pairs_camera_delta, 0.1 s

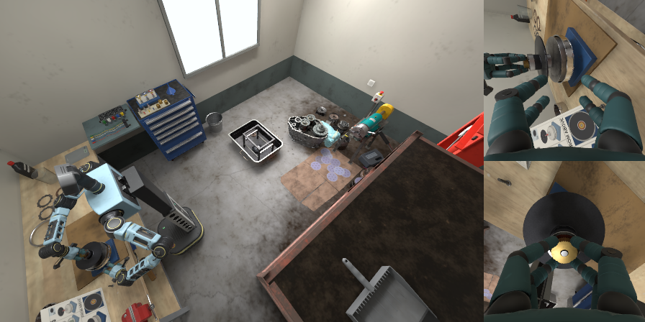R -1041 609 1171, 4 54 84, -95 -25 21, 16, tips 19 -16 129, 19 16 130, -19 16 130, -19 -16 130. L -838 686 1160, -80 3 60, 50 57 65, 48, tips 19 32 131, 19 -32 131, -19 -32 131, -19 32 131. Base. Camera 2365, -5 -54 -84

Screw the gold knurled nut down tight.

R: position x=+0 y=-1 z=-1 rotation rx=+0.9 ry=+8.8 rz=+13.9 grip=+4 thumb thumb_x=+0 thumb_y=-3 thumb_z=+0 index index_x=+0 index_y=+3 index_z=+0 middle middle_x=+0 middle_y=+3 middle_z=+0 ring ring_x=+0 ring_y=-3 ring_z=+0 | L: position x=+0 y=+0 z=+0 grip=-1 thumb thumb_x=+0 thumb_y=+1 thumb_z=-1 index index_x=+0 index_y=+0 index_z=+0 middle middle_x=+0 middle_y=+0 middle_z=+0 ring ring_x=+0 ring_y=+0 ring_z=-1 | base forward=+0 left=+0 turn_left=+0.0
